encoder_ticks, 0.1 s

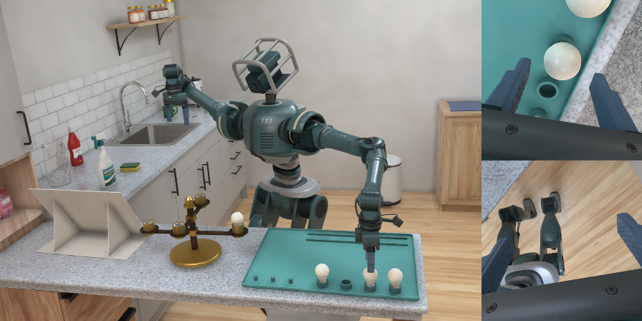R joints 154 55 -115 108 -48 107 -129, 330 -262 437, 0 0 -100, 0 -100 0, 110. L joints 77 86 -90 60 -83 78 99, 348 684 99, 1 -1 -100, 81 59 0, 63. Torso joints 428. Base. Camera 1530 1430 920, -64 -70 -32, -72 69 -9
3799,2677,736,3281,1499,3266,585,110,2923,3021,1023,2726,1098,2936,3178,63,428,0,0,2048

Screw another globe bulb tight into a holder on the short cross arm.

3799,2678,736,3282,1499,3266,585,110,2879,3002,1004,2702,1131,2881,3160,63,428,0,0,2048
